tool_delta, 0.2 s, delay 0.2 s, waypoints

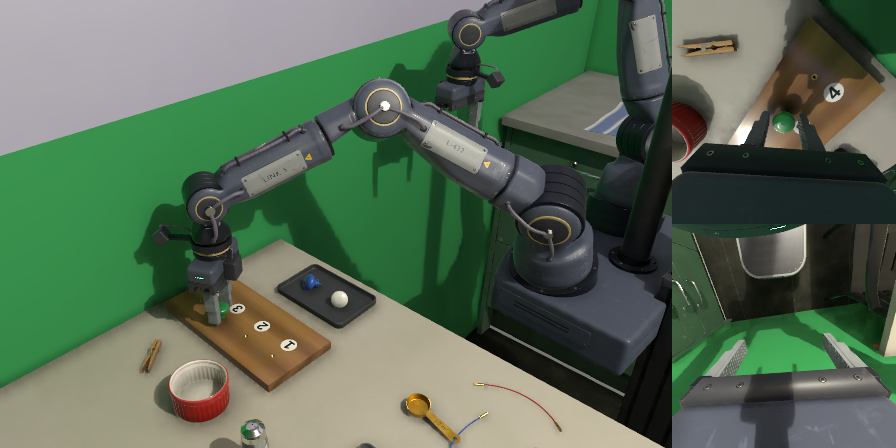R 257 524 1232, 0 100 0, -73 0 -68, 110. L -210 689 849, 0 100 0, 24 0 97, 41. Camera 727, 0 52 85, 100 1 0

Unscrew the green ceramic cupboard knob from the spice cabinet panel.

R500500500500500500500 L500500500500500537500
